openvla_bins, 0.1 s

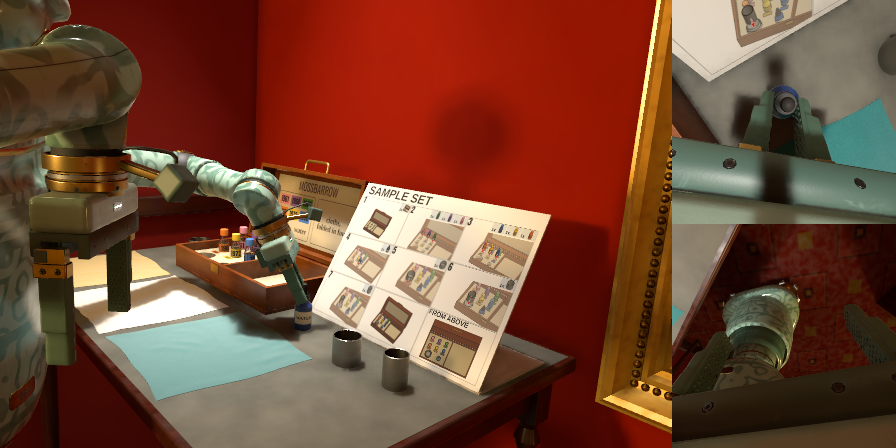R -219 88 491, -5 98 19, 1 19 -98, 110. L -66 134 1032, 38 91 16, -4 19 -98, 20. Base. Camera 1200, 5 -98 -19

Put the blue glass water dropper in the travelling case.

128 128 128 128 128 128 255 128 121 128 128 128 128 27 128 128 128
